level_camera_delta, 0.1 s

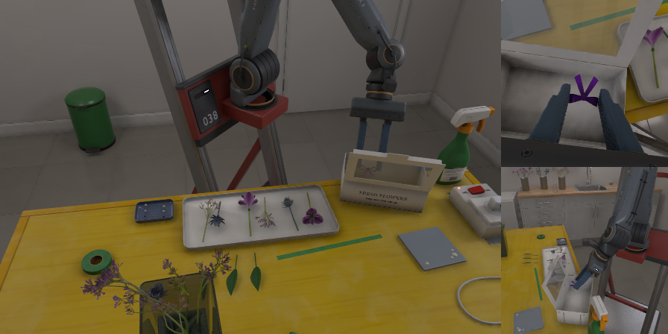R 305 620 820, -12 85 -52, -97 0 23, 40. Camera 707, 0 61 79, 100 0 0

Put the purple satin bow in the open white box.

R499537496500500500499
